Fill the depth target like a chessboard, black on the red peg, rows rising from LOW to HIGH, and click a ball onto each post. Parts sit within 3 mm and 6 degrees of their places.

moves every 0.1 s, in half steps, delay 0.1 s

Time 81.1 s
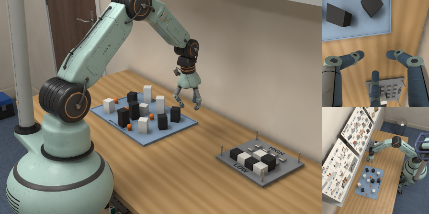C526 R522692648509599507599490511054t500465646i530517647m469518647e471576593

R427502583500466496500
R427502583502464495500
R427502583502466495500
R425502584500466496500
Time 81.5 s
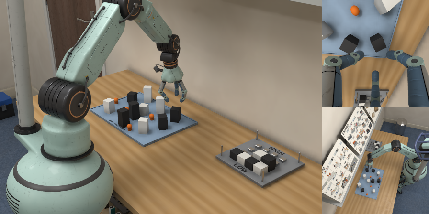C526 R506693666511599510592486537054t500465646i530517647m469518647e463579601

R425502584499464494500
R427502583499466494500
R425502584499466494500
R425502584499464494500
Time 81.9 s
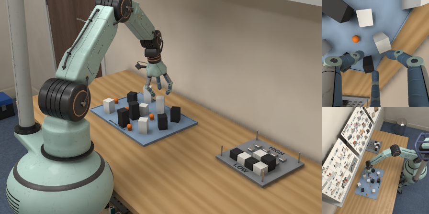C526 R490693685513599511579483559054t500465646i530517647m469518647e455585611

R427502583499466494500
R427504583499466494500
R425508584499466494500
R427512583499468494500
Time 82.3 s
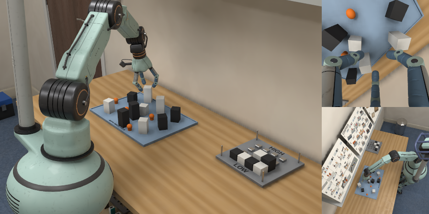C526 R473694703515598513559481578054t500465646i530517647m469518647e446595620

R433516578499472494500
R446514562500480496500
R462512541
R480508523
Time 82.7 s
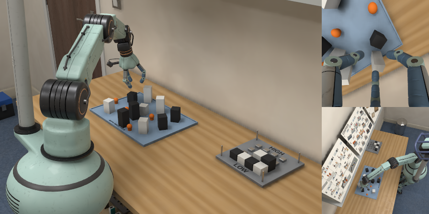C526 R460696718516598515544480588054t500465646i530517647m469518647e439610627

hold
R499500503
hold
hold
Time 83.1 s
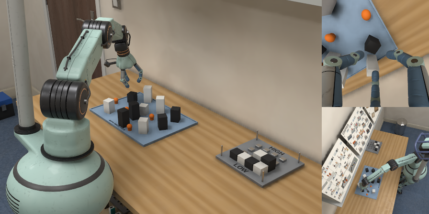C526 R458697720516598515544479588054t500465646i530517647m469518647e438612628

R502522499
R502544499
R502564499
R501570502502500499500
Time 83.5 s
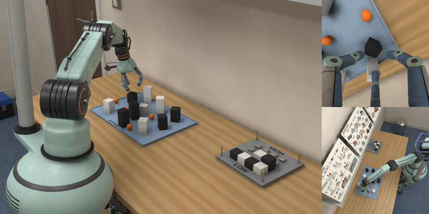C526 R458705720516598515544479587054t500465646i530517647m469518647e438616629

R501558502
R500534500
R500516500
R500504500
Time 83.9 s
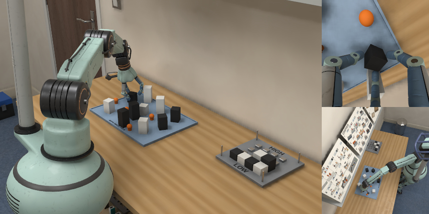C526 R458714720516597516544479587054t500465646i530517647m469518647e438622630

hold
hold
Rt500505500i496497500m505497500
Rt500510500
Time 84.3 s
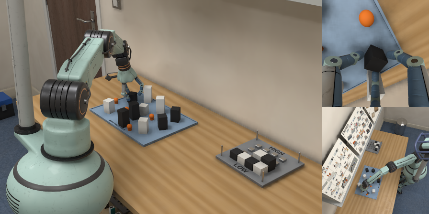C526 R458714720516597516544479587052t500466646i529517647m470517647e438622630

Rt500504500i496498500m505497500
Rt500504500i496498500m505497500
Rt500502500i496498500
Rt500504499i495497498m505497498
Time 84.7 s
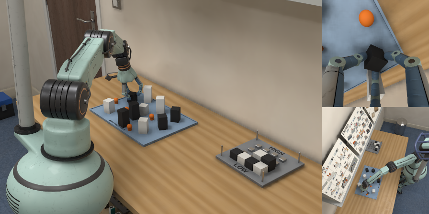C526 R458714720516597516544478587041t500473646i526514647m475514647e438622630

Rt500509496i487493494m513493494
Rt500515494i480489490m520489490
R500498500t500516494i479489490m521489490
R500480500t500515494
